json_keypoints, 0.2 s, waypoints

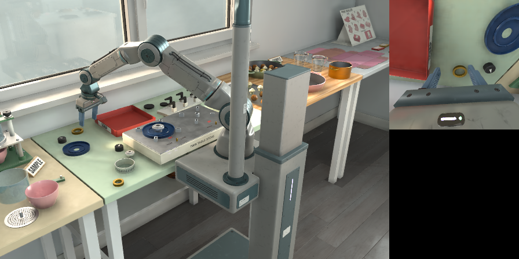R 686 285 69, 22 6 -97, -29 96 -1, 68. Base. Camera -801 1013 795, 66 -61 -44, -69 -73 -1
{"arm": {"points": [659.0, 278.0, 186.1, 698.4, 243.1, 69.6, 672.9, 327.8, 69.1]}, "base": [0.0, 0.0, 0.000]}

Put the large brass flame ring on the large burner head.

{"arm": {"points": [696.0, 297.8, 164.8, 741.7, 266.5, 49.5, 712.8, 350.1, 49.3]}}
